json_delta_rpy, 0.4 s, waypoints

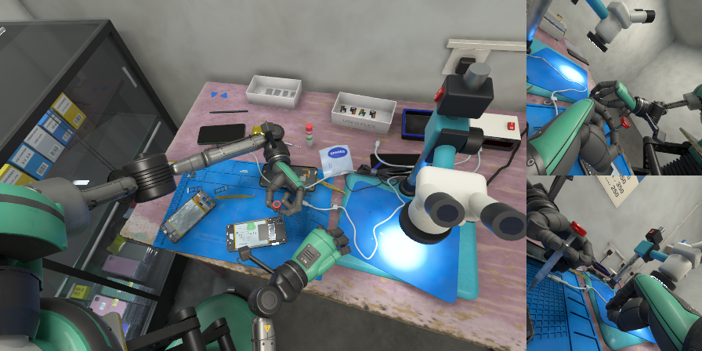R 514 85 48, 60 10 -79, 76 24 61, 0, tips 14 39 124, 21 48 125, 4 50 125, -12 51 122, -28 53 109. L 431 186 84, -80 -58 -15, -58 81 0, 0, tips 18 -37 105, 19 -54 107, 6 -46 62, -10 -43 56, -22 -42 51. Camera 362 -77 694, 13 52 -84, 88 -45 -15

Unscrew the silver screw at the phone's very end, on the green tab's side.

{"right": {"position": {"x": -0.2, "y": 0.0, "z": 0.1}, "thumb": {"thumb_x": 1.1, "thumb_y": 2.9, "thumb_z": -1.1}, "index": {"index_x": 0.3, "index_y": 1.2, "index_z": 0.0}, "middle": {"middle_x": 0.0, "middle_y": -0.1, "middle_z": -0.1}, "ring": {"ring_x": 0.0, "ring_y": -0.1, "ring_z": 0.0}, "little": {"little_x": 0.1, "little_y": 0.6, "little_z": 0.0}}, "left": {"position": {"x": 0.1, "y": -0.1, "z": 2.1}, "rotation": {"roll": -0.2, "pitch": 0.4, "yaw": 0.0}, "grip": 0.01, "thumb": {"thumb_x": 3.2, "thumb_y": -15.3, "thumb_z": -8.2}, "index": {"index_x": 4.0, "index_y": 15.0, "index_z": -10.9}, "middle": {"middle_x": 0.0, "middle_y": 0.4, "middle_z": 0.5}, "ring": {"ring_x": -0.2, "ring_y": -0.2, "ring_z": -0.3}, "little": {"little_x": 0.4, "little_y": 0.0, "little_z": 0.0}}}
